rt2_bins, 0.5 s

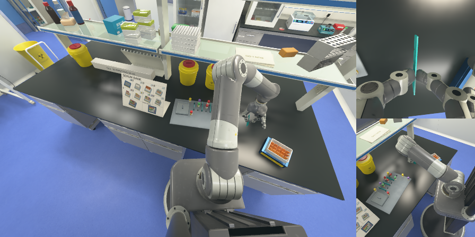R 473 -399 143, -9 -8 -99, -43 -89 11, 0, tips 0 -12 175, 30 94 176, 0 8 178, -30 100 175. Base. Camera 11 154 891, 55 -2 -83, -4 -100 0

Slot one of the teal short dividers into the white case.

0 54 71 128 130 132 102 255 128 128 128 128 128 128 128 128 128 128 128 128 128 128 128
